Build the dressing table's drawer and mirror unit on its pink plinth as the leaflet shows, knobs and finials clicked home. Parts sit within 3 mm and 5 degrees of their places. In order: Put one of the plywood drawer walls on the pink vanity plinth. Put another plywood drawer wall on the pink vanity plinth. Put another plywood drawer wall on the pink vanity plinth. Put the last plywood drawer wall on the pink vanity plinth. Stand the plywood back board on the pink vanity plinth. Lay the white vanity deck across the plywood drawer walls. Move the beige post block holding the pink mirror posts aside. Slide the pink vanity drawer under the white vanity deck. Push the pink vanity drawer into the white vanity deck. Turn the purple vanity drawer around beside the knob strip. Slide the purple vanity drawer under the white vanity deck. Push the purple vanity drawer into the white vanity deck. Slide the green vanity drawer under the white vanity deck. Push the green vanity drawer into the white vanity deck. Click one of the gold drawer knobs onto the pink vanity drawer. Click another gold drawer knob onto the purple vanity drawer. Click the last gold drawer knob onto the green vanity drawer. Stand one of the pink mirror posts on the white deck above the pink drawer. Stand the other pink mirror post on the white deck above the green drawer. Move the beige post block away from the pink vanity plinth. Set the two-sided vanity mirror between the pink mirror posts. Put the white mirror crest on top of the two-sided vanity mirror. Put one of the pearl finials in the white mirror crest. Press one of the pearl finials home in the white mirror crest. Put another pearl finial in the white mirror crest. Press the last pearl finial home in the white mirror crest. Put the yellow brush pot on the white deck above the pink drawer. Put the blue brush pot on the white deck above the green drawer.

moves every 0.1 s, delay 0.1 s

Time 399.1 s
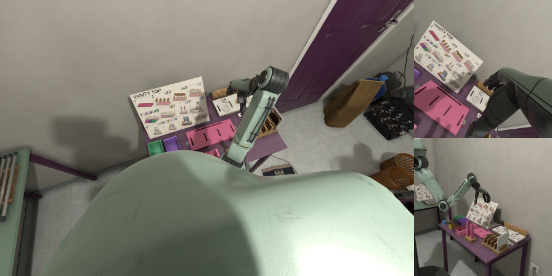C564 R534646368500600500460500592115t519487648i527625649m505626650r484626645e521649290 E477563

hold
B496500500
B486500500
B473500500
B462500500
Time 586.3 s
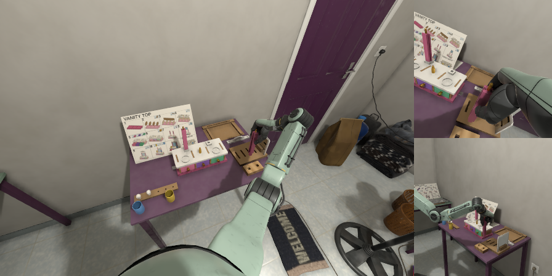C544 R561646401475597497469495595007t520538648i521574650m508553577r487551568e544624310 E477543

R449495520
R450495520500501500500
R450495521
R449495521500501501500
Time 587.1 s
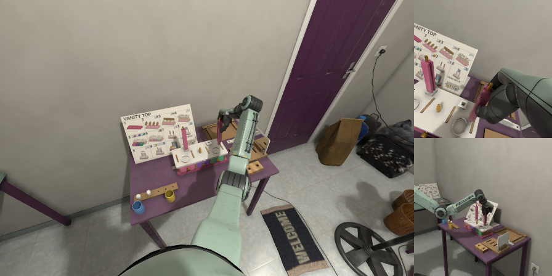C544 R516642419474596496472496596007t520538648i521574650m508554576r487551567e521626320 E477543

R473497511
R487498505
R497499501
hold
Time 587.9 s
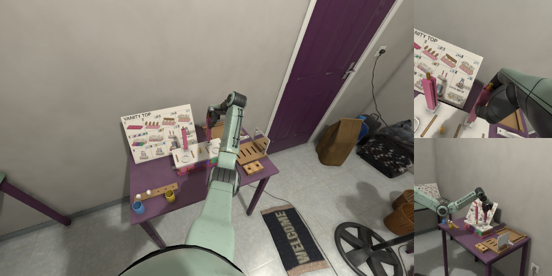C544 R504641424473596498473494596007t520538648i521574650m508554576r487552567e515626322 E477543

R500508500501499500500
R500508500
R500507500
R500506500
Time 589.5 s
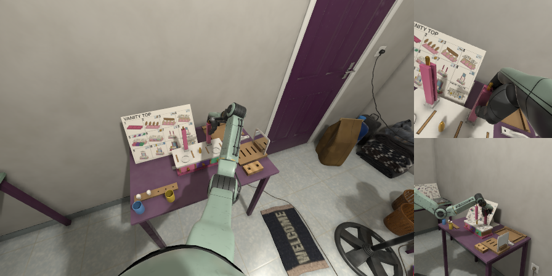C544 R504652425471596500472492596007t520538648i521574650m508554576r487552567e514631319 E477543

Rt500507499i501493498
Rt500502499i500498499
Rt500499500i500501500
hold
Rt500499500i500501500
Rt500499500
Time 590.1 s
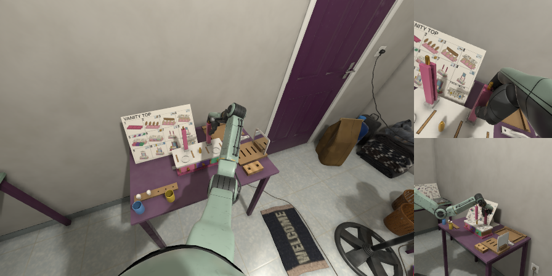C544 R504652424472596500472492596009t520537648i521576650m508554576r487552567e514631318 E477543

Rt500497500i499503500
Rt500494500i499505500m500499503r500499503
Rt500495500i499505500m500500505r500499506
Rm500497506r500499506
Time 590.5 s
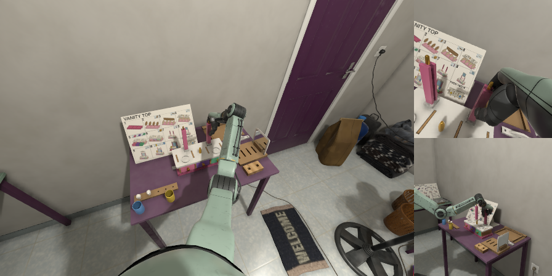C544 R504652424472596500472492596015t519532648i520580650m508553578r487551569e514631318 E477543

R501499500i500501500m500499508r500499507
R506493502m500501505r500499506
R513486504m500501505r500499505
R518481505
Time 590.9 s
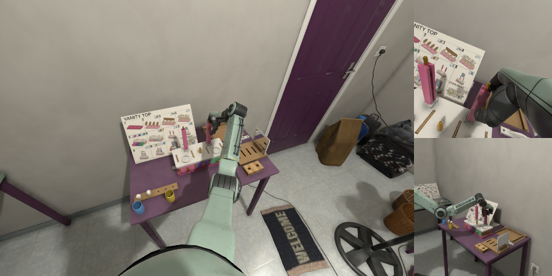C544 R506650425472596500472492596018t519531648i520582650m508553585r487549578e515630319 E477543

R519479506m499500503r500499501
R518480506
R515484505m500500502
R508491502
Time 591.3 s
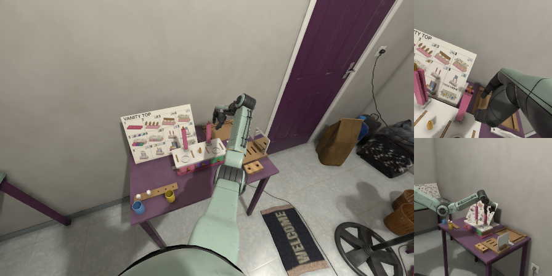C544 R514642427471596500472492596018t519531648i520582650m508552589r487548580e520622323 E477543

R503496501
hold
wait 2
Rt500495502i500506502m499500505
Rt500482503i502517502m498506525
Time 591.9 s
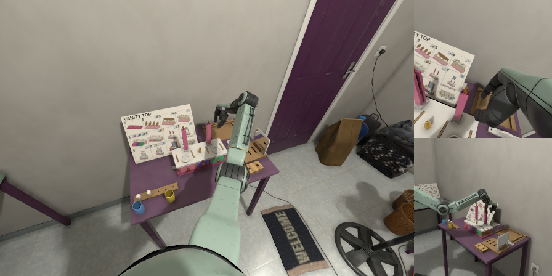C544 R515640428472596500472492596018t519530648i520582650m508552590r487548580e521620324 E477543

Rt500471502i504529501m497532550
Rt501468499i508532498m500560551
Rt500474496i505520498m501559530
Ri506512497m502538508
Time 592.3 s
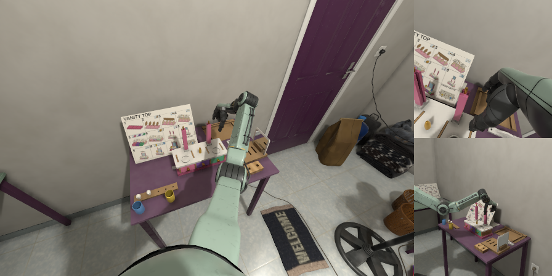C544 R515640428472596500472492596078t519502651i525613652m506583642r487548580e521620324 E477543

Rm502519500
hold
hold
hold
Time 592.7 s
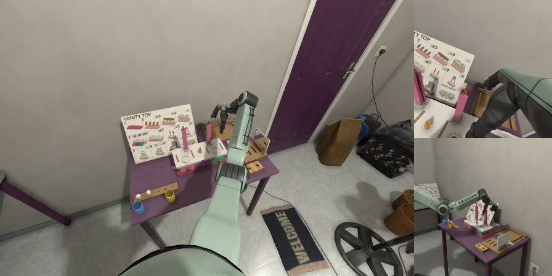C544 R515640428472596500472492596115t519487647i530620651m508625650r487548580e521620324 E477543

R505505496500505499500t500501501i500504499m500499500
R511510491499509499500t501500500i500505499m499500500
R517514487498512498500
R521517486497515497500
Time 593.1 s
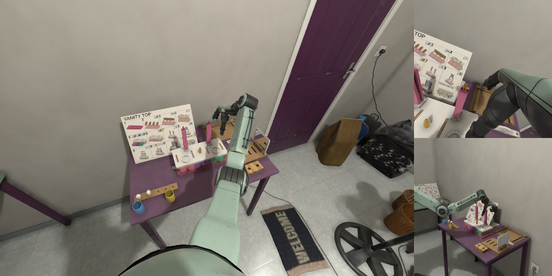C544 R518642426472596501479493597115t519487648i530623650m508625650r487548580e521624321 E477543

R521520485497517497500
R521519484498517497500m501500500
R521519484498517497500
R521519484497517497500
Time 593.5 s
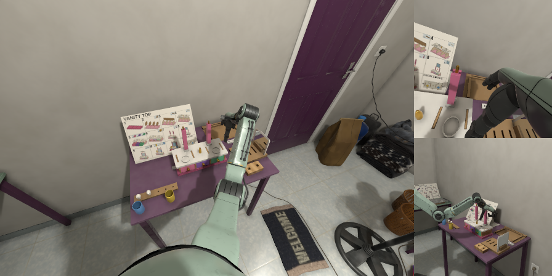C544 R527650420477597504504496600115t520487647i530625649m508625650r487548580e520635313 E477543

R522520485497517497500
R522519485497516497500
R522519484497517497500
R521519485497517497500
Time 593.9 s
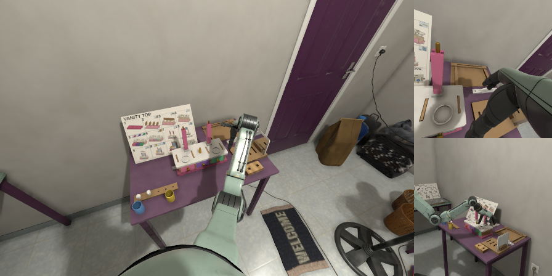C544 R537659413482598506529500596115t520487647i530625649m508625650r487548580e518642306 E477543

R521520485497516497500
R522519485497517496500
R522519485497517496500
R521520485497517497500
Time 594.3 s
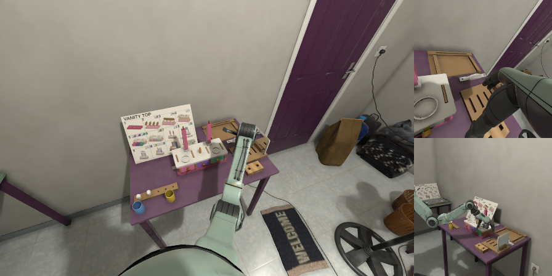C544 R548668406488599506553502584115t520487647i530625649m508625650r487548580e517647301 E477543

R521519485497517497500
R521519484497517496500
R522520485497517496500
R522520485497516497500
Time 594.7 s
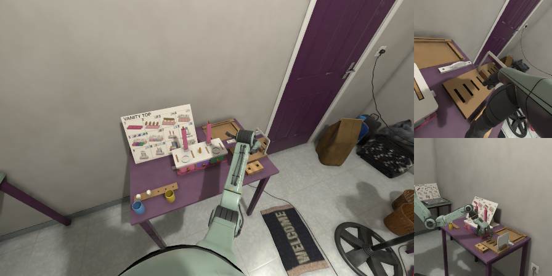C544 R557676399493600504574502568115t520487647i530625649m508625650r487548580e515650297 E477543

R521519486497516497500
R519518487497515497500
R515514489498512497500
R511509492498509498500
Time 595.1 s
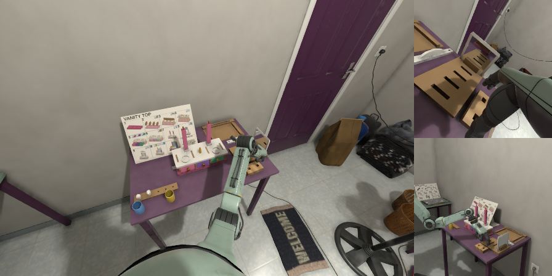C544 R567685393498600501588501547115t520487647i530625649m508625650r487548580e516651296 E477543

R506505496499505499500
hold
hold
hold
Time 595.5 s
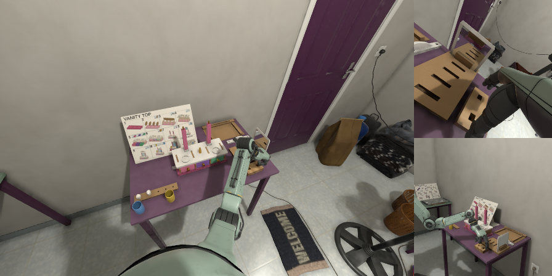C544 R570688390500600500592500539115t520487647i530625649m508625650r487548580e516651296 E477543

R498507500
R498516501
R499520501
R500518501t499503501i500496501m500499500
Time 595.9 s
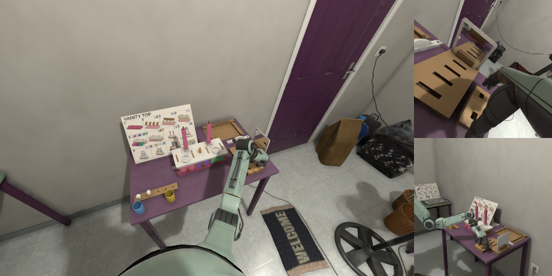C544 R570691390500600500592500540115t520487647i530625649m508625650r487548580e515652295 E477543

R500511500t499507501i500492501m500495500
R499504499t500510501m500492500
Rt500499500i500501500m500490500
R500500500t500504501i500497501m500501500
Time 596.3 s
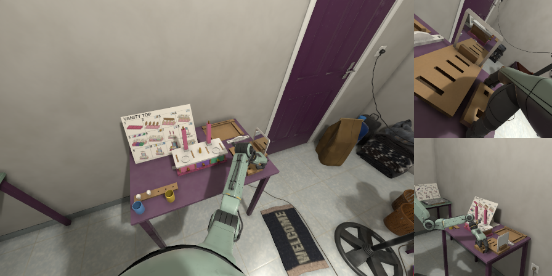C544 R570696390500600500592500540109t519492648i531620650m508620650r487548580e515652294 E477543

Rt500513503i500493502m500499501r500501497
Rt501524504i500490502m500496501r500500496
Rt501524504m500493500
Ri499489502m500492500r500500497
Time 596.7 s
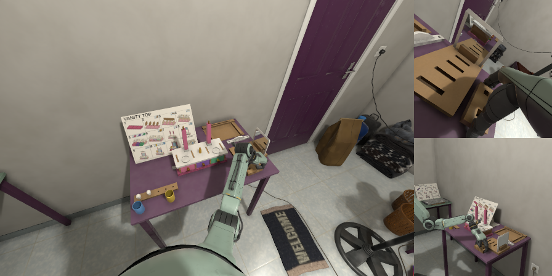C544 R570696391500600500592500540110t519492649i531621650m508620650r487549577e515652295 E477543

Rt501519502i499488502m499491500r500500497
Ri499488502r500500497
Rr500501497
Rr500501497
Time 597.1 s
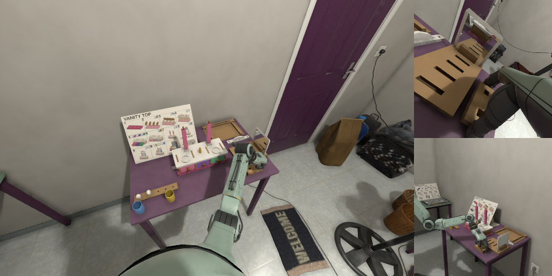C544 R570696391500600500592500540106t519495649i531620650m508620650r487548573e515652294 E477543

hold
Rr500501497
hold
hold
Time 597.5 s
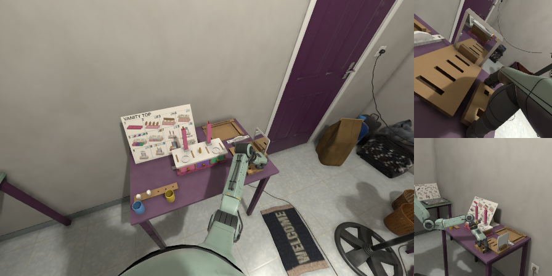C544 R570696391500600500592500540106t519495649i531620650m508620650r487550570e515652294 E477543

Rt500518503m500492501r500502499
hold
hold
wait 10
R500498500
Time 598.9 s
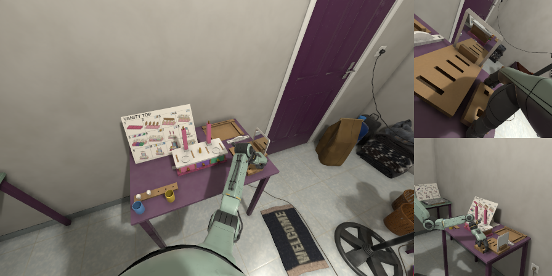C544 R570696391500600500592500540107t519494649i531620650m508620650r487552568e515652294 E477543

R499489500
R496480499
R482478495
R466482491
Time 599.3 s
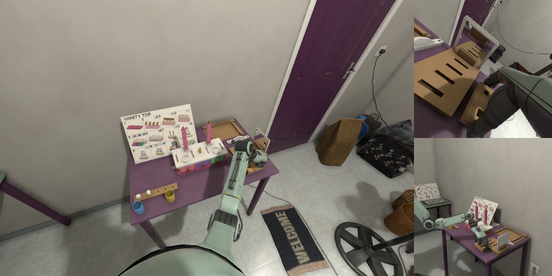C544 R568691390500600500592500540107t519494649i531620650m508620650r487552568e515652294 E477543

R455490488
R450497486
R449500485
R449501486
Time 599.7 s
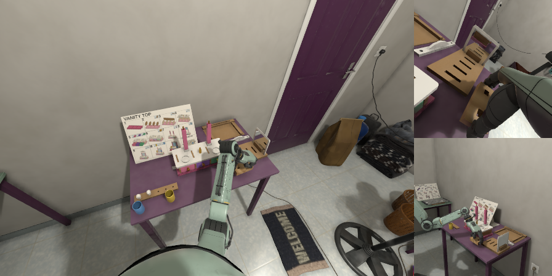C544 R548687385500600501592499540107t519494649i531620650m508620650r487552568e507657289 E477543

R450505487
R455509488
R471516492
R487520496
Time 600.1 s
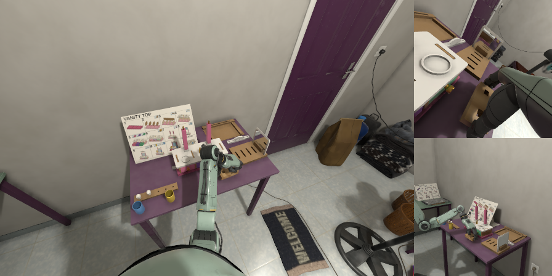C544 R528690379501600501592499540107t519494649i531620650m508620650r487552568e498661282 E477543

R496514499
hold
hold
hold
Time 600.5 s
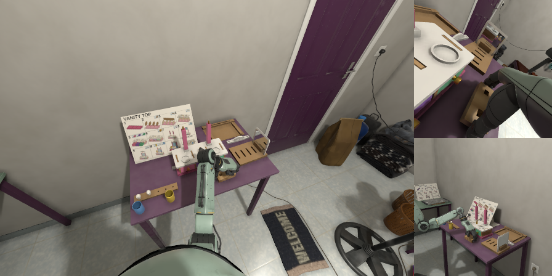C544 R526695379500600500592500540107t519494649i531620650m508620650r487552568e497662280 E477543

hold
R500501500499500499500
R498502501t501518502i499488502
R498504501499501499500
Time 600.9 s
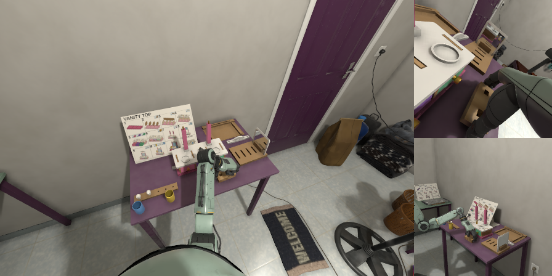C544 R526695379501600499592500540107t519494649i531620650m508620650r487552568e497662280 E477543

R499505500
R500503500
hold
hold
R500501500t501509502i500494501m500496500
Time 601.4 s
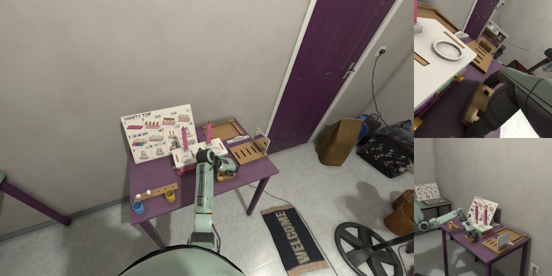C544 R526696379502600499592499539107t519494649i530619650m508619650r487552568e496662281 E477543

Rt500499500i500499500m500499500
Ri500501500m500501500
hold
Rt500501500i500501500m500501500
Rt500500501i500501500m500502500
Rt500497499i500503500m500504500
Rt500497499m500503500
Rt500497499
Rt500499500
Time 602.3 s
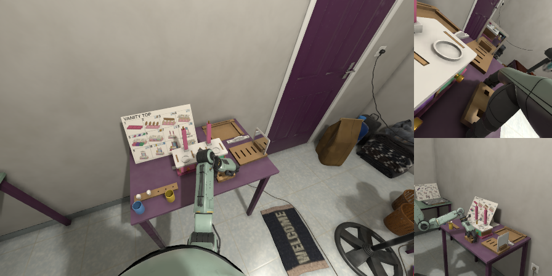C544 R526697379501600499592499539115t519489648i531625649m508624650r487552568e496662281 E477543

hold
hold
hold
Ri499499500
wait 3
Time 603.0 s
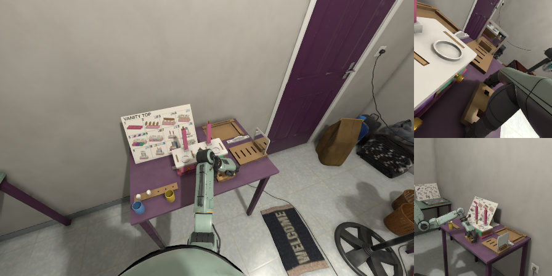C544 R526697379501600499592499539115t519488648i530624649m508624650r487552568e496662281 E477543

hold
Ri501500500
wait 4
Ri500501500r500499503
Rr500498506
Rt501499500m500501500r500499506
Rr500498505
